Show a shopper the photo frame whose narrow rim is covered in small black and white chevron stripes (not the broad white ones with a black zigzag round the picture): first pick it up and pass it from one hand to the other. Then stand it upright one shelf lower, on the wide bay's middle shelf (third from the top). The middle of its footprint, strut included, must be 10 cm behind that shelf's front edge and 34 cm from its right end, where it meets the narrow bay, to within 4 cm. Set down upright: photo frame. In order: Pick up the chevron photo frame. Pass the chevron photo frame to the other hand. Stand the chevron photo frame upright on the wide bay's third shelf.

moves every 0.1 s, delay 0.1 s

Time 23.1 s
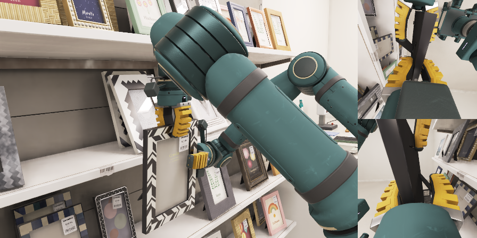C508 R501551452443486419419491558048e588501472 L497533443500600500579499438011e509493360

hold
R499499499 L501499501501500500500
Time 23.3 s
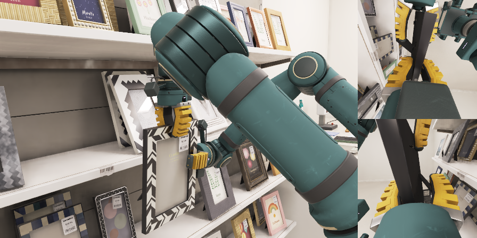C508 R501551451443486419419491558048e588501472 L497533443500600499579499438011e509493360

hold
hold
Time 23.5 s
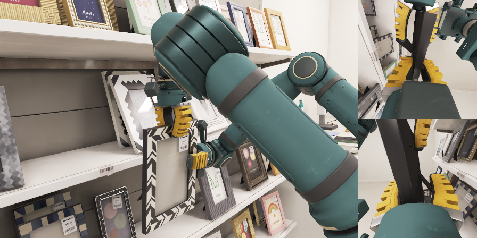C508 R500551452443486419419491558048e588501472 L497533443500600499579500438011e509493360

R500499498500500500460
R500499498500500500460
R500499498500500500460
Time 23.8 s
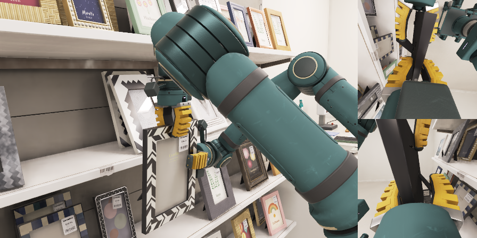C508 R500551452443486419419492558048e588501472 L497533443500600499579500438011e509493360

R499499499500500501460
R499499499501500501480
